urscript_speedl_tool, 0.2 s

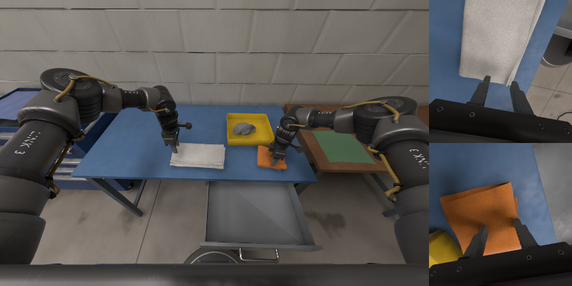R 318 640 454, 0 100 0, -23 0 -97, 52. L -199 567 479, 0 100 -1, -1 -1 -100, 40. Base. Head 0 48. Camera 1516, 0 74 67, 100 0 0

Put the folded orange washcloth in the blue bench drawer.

speedl(in_tool([0.000, -0.002, 0.052, 0.00, 0.00, 0.00]), a=5) # right
rq_move(135) # right
speedl(in_tool([0.000, 0.000, 0.000, 0.00, 0.00, 0.00]), a=5) # left
rq_move(162) # left
set_base([0.000, 0.000, 0.00])
set_head([0.00, 0.00])
